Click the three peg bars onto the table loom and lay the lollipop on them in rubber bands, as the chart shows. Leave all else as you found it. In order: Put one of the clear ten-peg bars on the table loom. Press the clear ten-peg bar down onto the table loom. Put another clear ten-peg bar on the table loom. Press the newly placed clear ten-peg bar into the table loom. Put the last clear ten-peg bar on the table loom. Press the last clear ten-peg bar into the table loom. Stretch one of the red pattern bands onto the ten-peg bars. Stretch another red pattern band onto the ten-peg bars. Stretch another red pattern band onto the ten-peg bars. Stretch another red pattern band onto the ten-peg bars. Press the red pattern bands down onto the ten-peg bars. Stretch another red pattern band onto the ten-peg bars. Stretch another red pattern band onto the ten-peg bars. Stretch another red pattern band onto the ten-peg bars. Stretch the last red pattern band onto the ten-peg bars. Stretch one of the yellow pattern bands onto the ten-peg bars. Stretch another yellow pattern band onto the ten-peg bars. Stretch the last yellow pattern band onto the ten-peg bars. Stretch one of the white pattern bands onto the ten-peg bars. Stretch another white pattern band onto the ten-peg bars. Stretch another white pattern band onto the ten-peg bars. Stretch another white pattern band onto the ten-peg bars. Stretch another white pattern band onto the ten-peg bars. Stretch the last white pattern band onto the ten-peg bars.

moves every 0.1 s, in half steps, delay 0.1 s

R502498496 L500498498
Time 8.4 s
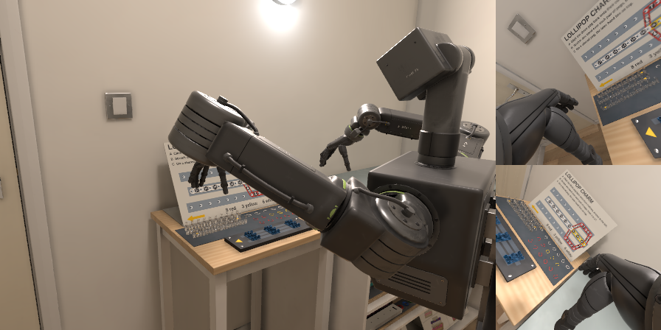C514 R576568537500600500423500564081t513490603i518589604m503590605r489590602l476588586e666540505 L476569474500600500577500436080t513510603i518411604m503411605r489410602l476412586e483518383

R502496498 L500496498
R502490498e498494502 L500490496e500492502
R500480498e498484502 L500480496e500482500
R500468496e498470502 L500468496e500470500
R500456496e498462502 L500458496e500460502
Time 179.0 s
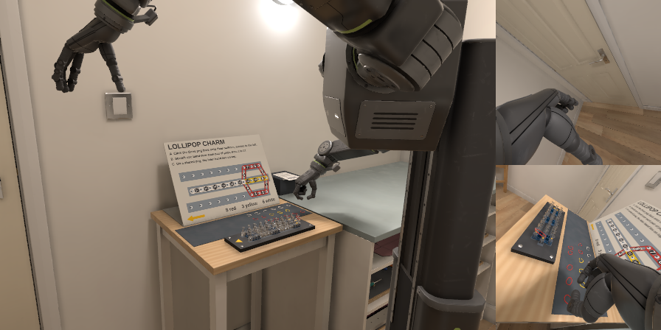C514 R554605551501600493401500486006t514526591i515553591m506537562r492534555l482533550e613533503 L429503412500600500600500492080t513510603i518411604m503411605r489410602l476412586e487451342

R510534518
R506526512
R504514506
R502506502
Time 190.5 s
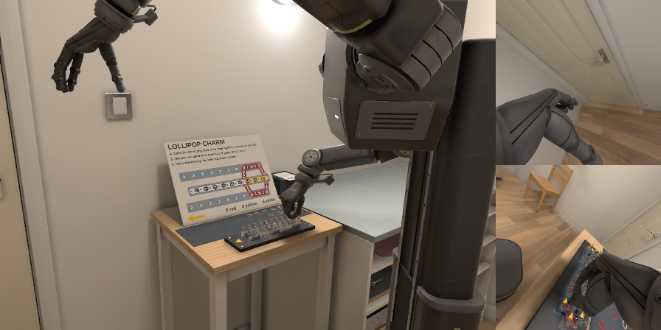C514 R538606510500600500418500443000t514536591i516544593m506538553r492536547l482535543e615536492 L429503412500600500600500492080t513510603i518411604m503411605r489410602l476412586e487451342

R516504500
R514504500
R510504500
R504502506
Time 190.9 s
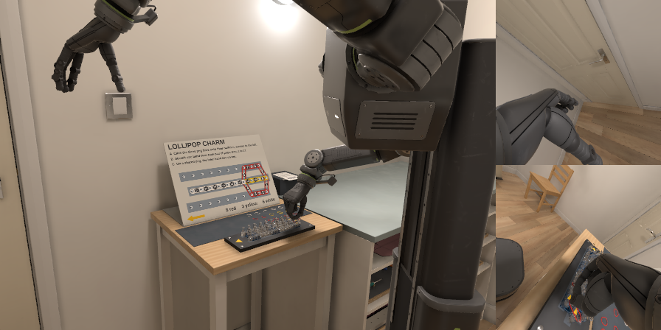C514 R540607510500600500418500443000t514536591i516544593m506538553r492536547l482535543e616535492 L429503412500600500600500492080t513510603i518411604m503411605r489410602l476412586e487451342

R498500512
R496498514
R498498512
R504500506
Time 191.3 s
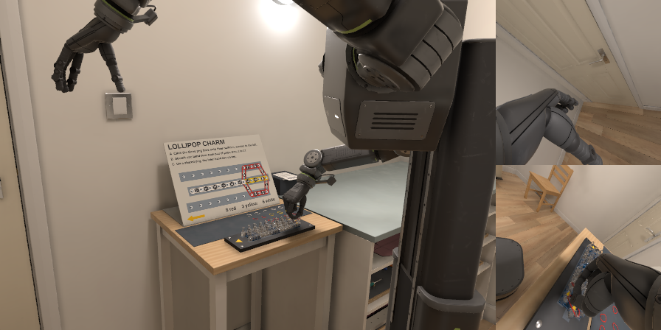C514 R539607512500600500418500443000t514536591i516544593m506538553r492536547l482535543e616535493 L429503412500600500600500492080t513510603i518411604m503411605r489410602l476412586e487451342

R510500500
R514498500
R516498502
R520498506
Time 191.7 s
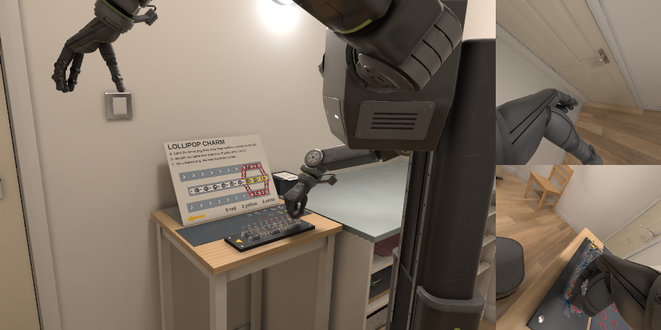C514 R541607513500600500418500443000t514536591i516544593m506538553r492536547l482535543e616535493 L429503412500600500600500492080t513510603i518411604m503411605r489410602l476412586e487451342

R524500508
R526500508
R526502508
R522502506
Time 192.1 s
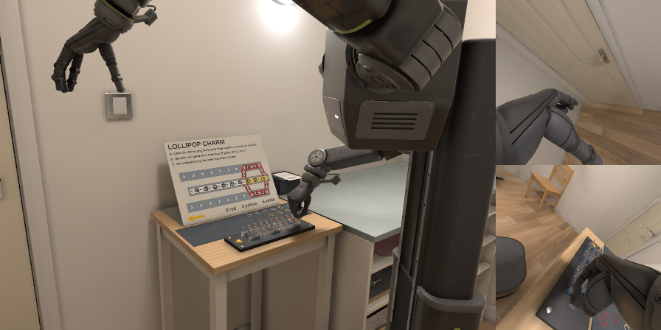C514 R544607514500600500418500443000t514536591i516544593m506538553r492536547l482535543e617534492 L429503412500600500600500492080t513510603i518411604m503411605r489410602l476412586e487451342

R516502504
R508502506
R502502508
R496500512
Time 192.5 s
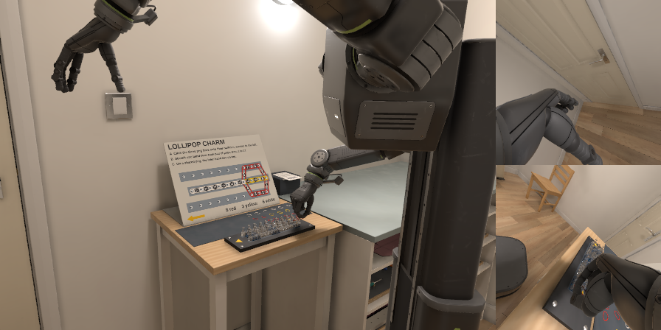C514 R546608515500600500418500443000t514536592i516544593m506538553r492536547l482535543e618533492 L429503412500600500600500492080t513510603i518411604m503411605r489410602l476412586e487451342

R494498514
R492496514
R492492514500502500500
R494492512500514500500
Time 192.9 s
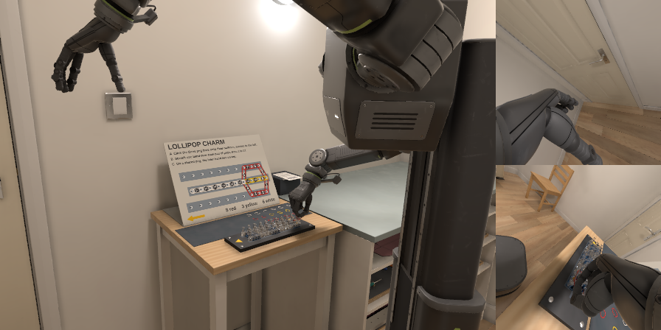C514 R545607517500600500418500443000t514536592i516544593m506538553r492536547l482535543e617533494 L429503412500600500600500492080t513510603i518411604m503411605r489410602l476412586e487451342

R494492510500526500500
R498498504500536502500
R500500498500540502500
R502504492500540500500
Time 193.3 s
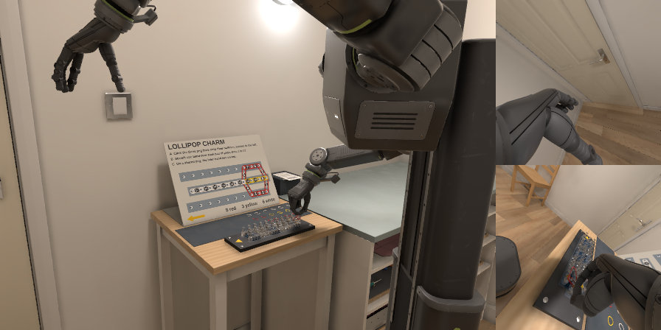C514 R544607519500600500410500456000t514536592i516544593m506538553r492536547l482535543e617534492 L429503412500600500600500492080t513510603i518411604m503411605r489410602l476412586e487451342

R502504490500538500500e509502458
R502506492500526500500
R504506494
hold
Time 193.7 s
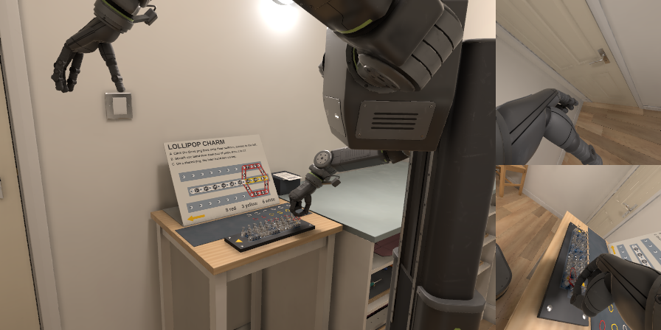C514 R544608517500600499403500474000t514536592i516544593m506538553r492536547l482535543e619535485 L429503412500600500600500492080t513510603i518411604m503411605r489410602l476412586e487451342

R502502498
hold
Rt501506497i501494497
R502500500t501505497i501496497m500500501r500500501l500500501
Rm500500502r500499502l500499502
Rm500499503r500499503
hold
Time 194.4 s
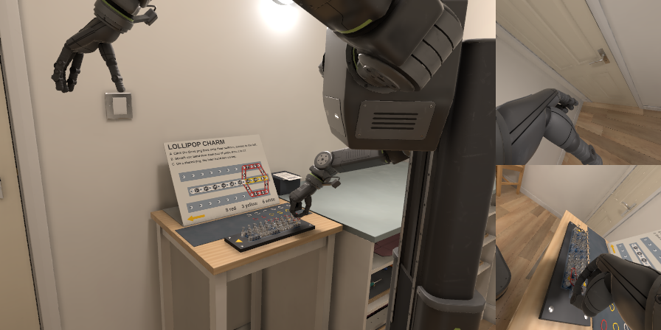C514 R544608517500600499403500475000t514536592i516544592m506537554r492536548l482535544e619535484 L429503412500600500600500492080t513510603i518411604m503411605r489410602l476412586e487451342

Rr500500502l501500501
Rm500500501
hold
hold
hold
hold
R502500500
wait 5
R500500496t500503498i500496498m500500501l500500501
R498500494t500498499i500501499m500500503r500500502l500499502
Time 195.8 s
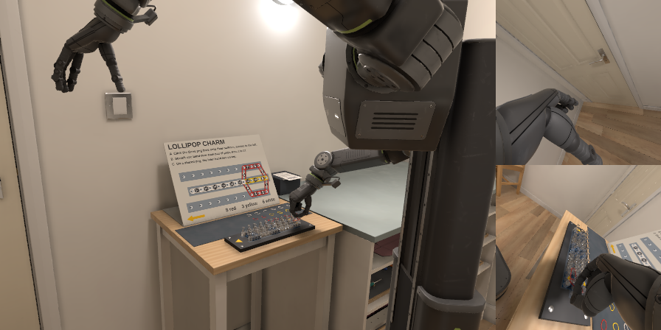C514 R544608517500600499403500475000t514536591i516544592m506537557r492535551l482534546e619535484 L429503412500600500600500492080t513510603i518411604m503411605r489410602l476412586e487451342

R494500492t500493499i499506499m500500502r500500503l500499503
R492498490t500491499i499509499m500500502l500499503
R494496486i498510501m500500502
R498494486t500496500i499507501r500500501
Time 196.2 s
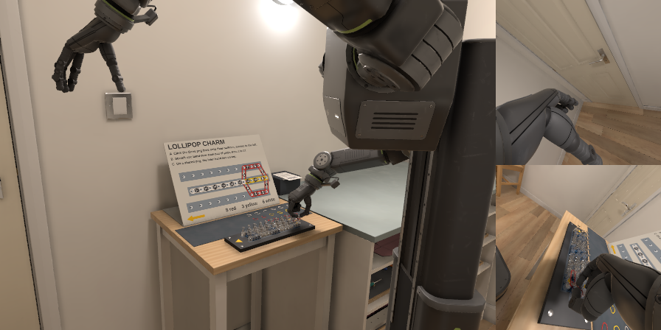C514 R543608516500600499403500475002t514529590i515550591m506537559r492535553l482533549e618535484 L429503412500600500600500492080t513510603i518411604m503411605r489410602l476412586e487451342

R502494488m499500502l500500501
R506494488i500500501m499500502r500499501
R508494490i500498500
R508494490m500500501
